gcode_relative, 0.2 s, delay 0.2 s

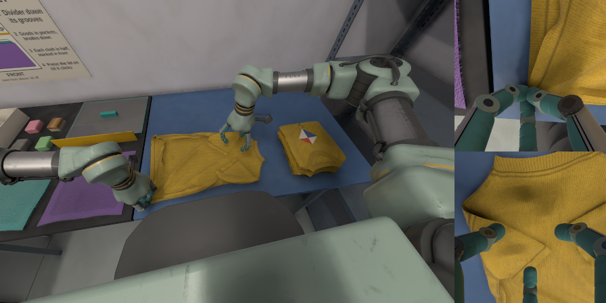R 483 -132 55, 0 10 -100, -76 64 6, 64, tips 0 -40 147, 34 20 147, -35 20 147. L 331 203 16, 1 0 -100, 54 -84 0, 0, tips 0 2 146, 6 -5 148, -4 -6 147. Base. Head -12 54. Camera 97 -15 551, 57 -12 -82, -20 -98 0

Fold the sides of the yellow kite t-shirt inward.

T1 G91 G1 X5.7 Y11.9 Z-2.4 A-0.8 B0.3 C-1.6 S52.4
T1 M100 (thumb) 0.0 1.0 -0.1
T1 M100 (index) -0.9 -1.1 -0.3
T1 M100 (middle) 1.5 -0.8 -0.1
T2 G91 G1 X0.1 Y0.3 Z-0.1 A0.0 B0.0 C0.0 S41.7
